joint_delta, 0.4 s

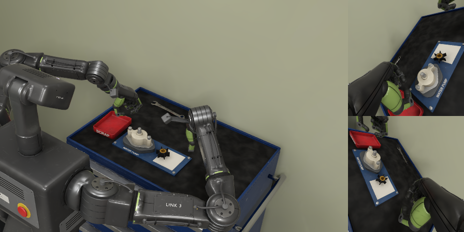R joints 78 60 -57 110 82 -78 16, 485 -234 1096, -1 0 -100, 85 52 -1, 9, tips 17 30 106, 18 64 108, 6 43 74, -10 40 66, -21 39 60. L joints 103 35 -92 105 76 -65 46, 509 53 1083, -1 0 -100, -88 48 1, 8, tips 18 -30 106, 18 -64 107, 6 -43 74, -10 -40 66, -21 -39 60. Torso joints 445. Base. Camera -595 -804 2111, 69 41 -59, 55 -84 6

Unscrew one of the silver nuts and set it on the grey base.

R500500500500500500500501t500500500i500500500m500500500r500500500l500500500 L487489496501482512508501t500500500i500500500m500500500r500500500l500500500 B500500500
